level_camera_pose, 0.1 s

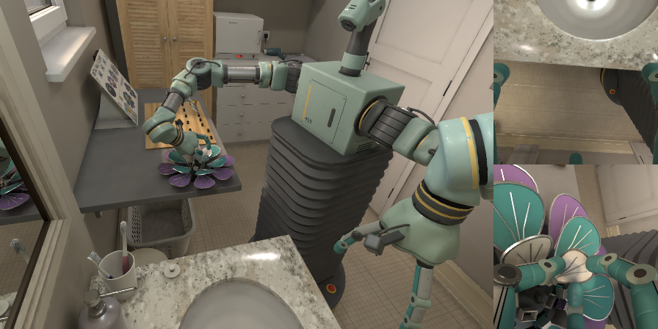R -113 563 856, 53 66 53, 84 -37 -39, 26, tips 0 -21 145, 19 10 146, -18 10 146. L 263 369 242, 0 100 0, -79 0 61, 142, tips 0 82 147, 71 -41 147, -71 -41 147. Base. Camera 645, 5 58 81, 100 -9 0
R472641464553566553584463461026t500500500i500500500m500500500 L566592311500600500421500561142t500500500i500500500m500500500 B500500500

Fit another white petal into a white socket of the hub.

R469637462553566553584463461034t500495502i503503501m497502501
